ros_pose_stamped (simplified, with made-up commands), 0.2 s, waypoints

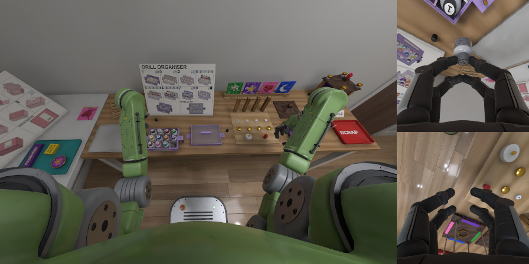R 408 -424 119, 0 0 -100, 88 48 0, 26, tips 18 -21 146, 18 21 147, -18 21 147, -18 -21 147. L 541 311 129, 40 32 -86, -63 78 0, 14, tips 19 15 146, 18 -15 146, -18 -5 142, -18 5 142. Base. Camera 101 -2 685, 52 -1 -85, -2 -100 0
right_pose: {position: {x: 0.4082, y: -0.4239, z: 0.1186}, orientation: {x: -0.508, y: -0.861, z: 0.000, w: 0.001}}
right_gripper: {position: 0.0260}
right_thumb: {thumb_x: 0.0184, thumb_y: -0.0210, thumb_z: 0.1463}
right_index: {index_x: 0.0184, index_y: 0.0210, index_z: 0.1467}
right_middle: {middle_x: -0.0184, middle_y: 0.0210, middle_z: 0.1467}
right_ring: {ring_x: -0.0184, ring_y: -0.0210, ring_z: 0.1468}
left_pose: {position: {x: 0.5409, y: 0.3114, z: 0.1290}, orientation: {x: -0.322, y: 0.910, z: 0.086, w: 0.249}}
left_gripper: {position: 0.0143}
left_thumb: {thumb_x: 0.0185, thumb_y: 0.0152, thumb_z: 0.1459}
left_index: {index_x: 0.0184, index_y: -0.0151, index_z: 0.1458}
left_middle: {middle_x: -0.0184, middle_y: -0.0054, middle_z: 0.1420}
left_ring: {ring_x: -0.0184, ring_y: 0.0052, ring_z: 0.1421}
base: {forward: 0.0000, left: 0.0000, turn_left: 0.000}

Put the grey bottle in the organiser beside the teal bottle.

right_pose: {position: {x: 0.4081, y: -0.4236, z: 0.1188}, orientation: {x: -0.508, y: -0.861, z: 0.000, w: 0.000}}
right_gripper: {position: 0.0261}
right_thumb: {thumb_x: 0.0184, thumb_y: -0.0214, thumb_z: 0.1471}
right_index: {index_x: 0.0184, index_y: 0.0215, index_z: 0.1468}
right_middle: {middle_x: -0.0184, middle_y: 0.0215, middle_z: 0.1468}
right_ring: {ring_x: -0.0184, ring_y: -0.0215, ring_z: 0.1469}
left_pose: {position: {x: 0.5204, y: 0.2558, z: 0.1380}, orientation: {x: -0.298, y: 0.919, z: 0.078, w: 0.246}}
left_gripper: {position: 0.0005}
left_thumb: {thumb_x: 0.0185, thumb_y: -0.0024, thumb_z: 0.1378}
left_index: {index_x: 0.0184, index_y: 0.0103, index_z: 0.1343}
left_middle: {middle_x: -0.0184, middle_y: 0.0081, middle_z: 0.1356}
left_ring: {ring_x: -0.0184, ring_y: -0.0082, ring_z: 0.1356}
base: {forward: 0.0001, left: 0.0001, turn_left: 0.000}
